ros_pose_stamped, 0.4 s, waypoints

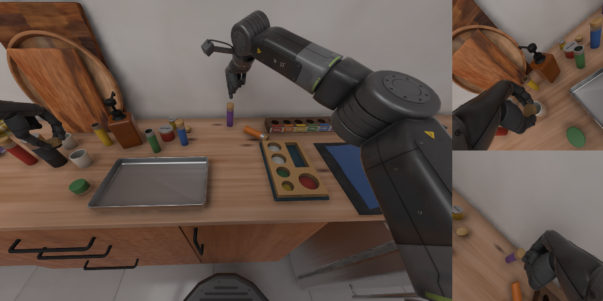R 690 -19 160, -1 0 -100, 98 21 -1, 0, tips 21 44 80, 17 48 125, 6 44 74, -10 40 66, -22 39 60. L 457 477 142, 0 -1 -100, -100 0 0, 22, tips 15 -27 124, 24 -63 126, 6 -65 125, -10 -42 56, -22 -41 51. Base. Head 0 37. Camera 145 3 412, 71 0 -70, 0 -100 0
right_pose: {position: {x: 0.6899, y: -0.0191, z: 0.1604}, orientation: {x: -0.630, y: -0.776, z: 0.003, w: 0.001}}
right_gripper: {position: 0.0000}
right_thumb: {thumb_x: 0.0207, thumb_y: 0.0443, thumb_z: 0.0803}
right_index: {index_x: 0.0171, index_y: 0.0481, index_z: 0.1246}
right_middle: {middle_x: 0.0060, middle_y: 0.0438, middle_z: 0.0745}
right_ring: {ring_x: -0.0099, ring_y: 0.0399, ring_z: 0.0659}
right_little: {little_x: -0.0220, little_y: 0.0387, little_z: 0.0598}
left_pose: {position: {x: 0.4568, y: 0.4766, z: 0.1418}, orientation: {x: 0.707, y: -0.707, z: 0.001, w: 0.003}}
left_gripper: {position: 0.0219}
left_thumb: {thumb_x: 0.0153, thumb_y: -0.0273, thumb_z: 0.1241}
left_index: {index_x: 0.0237, index_y: -0.0632, index_z: 0.1256}
left_middle: {middle_x: 0.0061, middle_y: -0.0651, middle_z: 0.1252}
left_ring: {ring_x: -0.0104, ring_y: -0.0421, ring_z: 0.0560}
left_little: {little_x: -0.0219, little_y: -0.0413, little_z: 0.0512}
base: {forward: 0.0000, left: 0.0000, turn_left: 0.000}
head: {pan: 0.000, tilt: 0.650}

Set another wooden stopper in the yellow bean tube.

right_pose: {position: {x: 0.6901, y: -0.0191, z: 0.1605}, orientation: {x: -0.630, y: -0.776, z: 0.003, w: 0.001}}
right_thumb: {thumb_x: 0.0207, thumb_y: 0.0444, thumb_z: 0.0804}
right_index: {index_x: 0.0169, index_y: 0.0478, index_z: 0.1247}
right_middle: {middle_x: 0.0062, middle_y: 0.0433, middle_z: 0.0749}
right_ring: {ring_x: -0.0104, ring_y: 0.0397, ring_z: 0.0663}
right_little: {little_x: -0.0220, little_y: 0.0387, little_z: 0.0597}
left_pose: {position: {x: 0.5540, y: 0.4706, z: 0.1496}, orientation: {x: 0.707, y: -0.707, z: -0.001, w: 0.001}}
left_gripper: {position: 0.0073}
left_thumb: {thumb_x: 0.0160, thumb_y: -0.0377, thumb_z: 0.1215}
left_index: {index_x: 0.0228, index_y: -0.0584, index_z: 0.1242}
left_middle: {middle_x: 0.0060, middle_y: -0.0592, middle_z: 0.1233}
left_ring: {ring_x: -0.0106, ring_y: -0.0424, ring_z: 0.0556}
left_little: {little_x: -0.0213, little_y: -0.0409, little_z: 0.0516}
base: {forward: 0.0001, left: 0.0000, turn_left: 0.000}
